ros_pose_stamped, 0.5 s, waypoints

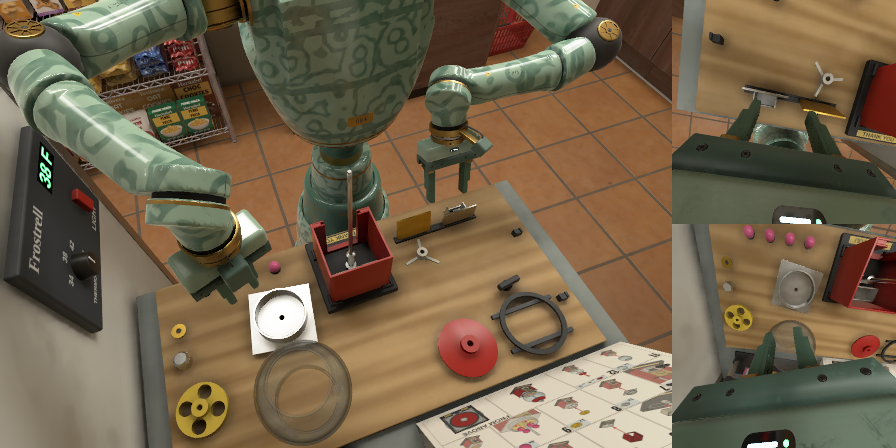R 506 -326 261, 1 1 -100, -35 94 1, 26. L 365 106 110, 35 -1 -94, -1 -100 1, 63. Base. Camera 788 -261 792, -53 15 -84, 34 94 -4
right_pose: {position: {x: 0.5057, y: -0.3259, z: 0.2607}, orientation: {x: -0.176, y: 0.984, z: 0.004, w: 0.004}}
right_gripper: {position: 0.0264}
left_pose: {position: {x: 0.3647, y: 0.1060, z: 0.1099}, orientation: {x: 0.984, y: -0.005, z: 0.176, w: 0.005}}
left_gripper: {position: 0.0628}
base: {forward: 0.0000, left: 0.0000, turn_left: 0.000}

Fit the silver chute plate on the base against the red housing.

right_pose: {position: {x: 0.5057, y: -0.3262, z: 0.2606}, orientation: {x: -0.176, y: 0.984, z: 0.003, w: 0.004}}
left_pose: {position: {x: 0.3595, y: 0.1358, z: 0.0888}, orientation: {x: 0.987, y: -0.006, z: 0.159, w: 0.002}}
base: {forward: 0.0001, left: 0.0000, turn_left: 0.000}
